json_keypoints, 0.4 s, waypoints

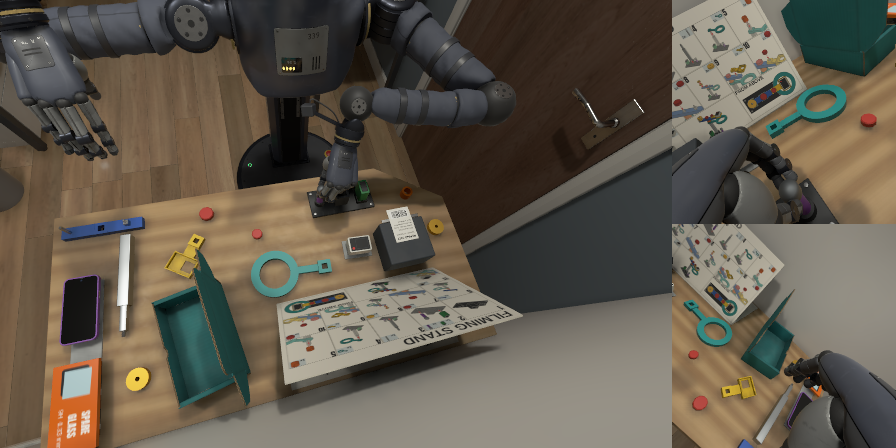R 340 -381 332, 0 0 -100, 98 17 0, 96, tips 15 -12 123, 21 106 124, 4 106 125, -13 107 122, -28 104 102. L 408 -3 91, -2 -26 -97, -99 17 -3, 15, tips 16 -29 124, 23 -59 125, 7 -59 126, -10 -43 56, -22 -42 51. Base. Camera 750 -140 784, -33 20 -92, 24 96 12
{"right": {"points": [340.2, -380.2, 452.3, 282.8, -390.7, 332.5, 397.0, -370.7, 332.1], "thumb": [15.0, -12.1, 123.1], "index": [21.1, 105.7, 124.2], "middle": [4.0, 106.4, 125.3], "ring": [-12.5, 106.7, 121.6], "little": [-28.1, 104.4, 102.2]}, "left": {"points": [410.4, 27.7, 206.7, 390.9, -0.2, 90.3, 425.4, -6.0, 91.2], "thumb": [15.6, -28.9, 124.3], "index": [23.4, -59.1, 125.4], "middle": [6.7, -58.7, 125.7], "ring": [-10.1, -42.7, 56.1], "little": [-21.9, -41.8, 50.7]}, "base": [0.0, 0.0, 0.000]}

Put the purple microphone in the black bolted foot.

{"right": {"points": [340.2, -380.2, 452.3, 282.8, -390.7, 332.5, 397.0, -370.6, 332.1], "thumb": [14.9, -12.0, 123.1], "index": [21.1, 105.6, 124.3], "ring": [-12.6, 106.7, 121.6]}, "left": {"points": [410.5, 27.5, 196.9, 398.3, -1.7, 80.7, 418.4, -5.1, 81.2], "thumb": [17.6, -54.8, 115.2], "index": [21.0, -46.1, 120.4], "middle": [5.7, -46.2, 119.6], "ring": [-10.5, -42.8, 55.9], "little": [-21.4, -41.4, 51.2]}}
